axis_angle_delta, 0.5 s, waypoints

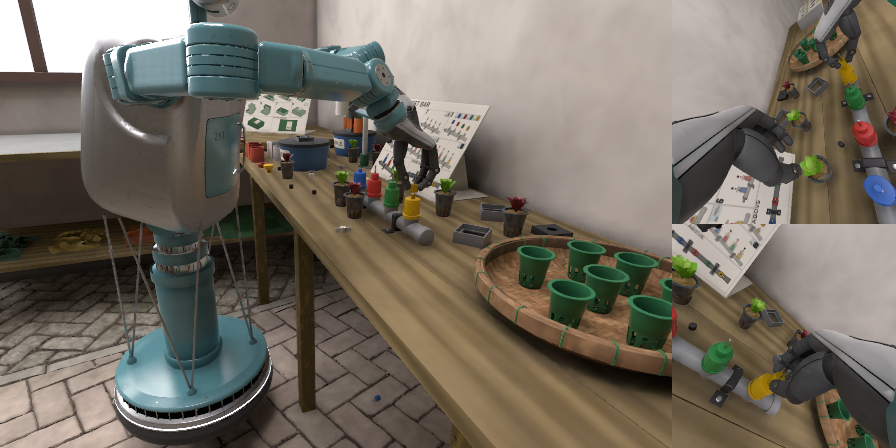R 626 -152 878, 2 0 -100, 92 38 1, 9, tips 17 37 123, 24 60 125, 6 60 124. L 590 103 933, -1 0 -100, -90 43 1, 28, tips 15 -25 124, 24 -68 125, 6 -69 125. Base. Camera 585 -961 1078, -14 93 -34, 99 15 1

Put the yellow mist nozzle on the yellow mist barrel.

right position: -0.2 0.0 -1.8; rotation: -0.01 -0.02 -1.00 17.7; gripper: 0.1; thumb: 0.1 2.2 -0.9; index: -0.2 -1.1 -0.4; middle: 0.0 -1.0 -0.5
left position: 0.0 -0.1 -0.1; rotation: -0.16 0.98 0.09 0.2; gripper: 2.9; thumb: 0.0 0.0 0.0; index: 0.0 -0.1 0.0; middle: 0.0 0.0 0.0
base: 0.0 0.0 0.0
